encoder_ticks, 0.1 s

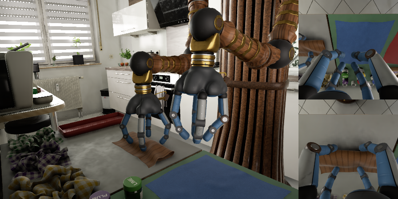R joints -28 23 23 74 -9 -95 -30, 701 -102 788, 0 0 -100, 81 58 0, 98, tips 0 -59 179, 59 0 179, 0 59 179, -59 0 179. L joints -7 24 -3 85 1 -100 -44, 744 139 883, 13 -2 -99, -57 82 -10, 34, tips 0 27 179, 27 0 179, 0 -27 179, -26 0 179. Torso joints 493. Base. Camera 1197 411 1100, -70 -68 -22, -69 72 -5
1730,2314,2309,2895,1948,964,1709,98,0,-59,179,59,0,179,0,59,179,-59,0,179,1968,2316,2010,3019,2058,905,1542,34,0,27,179,27,0,179,0,-27,179,-26,0,179,493,0,0,2048

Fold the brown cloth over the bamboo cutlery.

1730,2315,2309,2884,1947,973,1716,99,0,-59,179,59,0,179,0,59,179,-59,0,179,1968,2316,2010,3019,2058,905,1542,34,0,27,179,28,0,179,0,-27,179,-27,0,179,493,0,0,2048
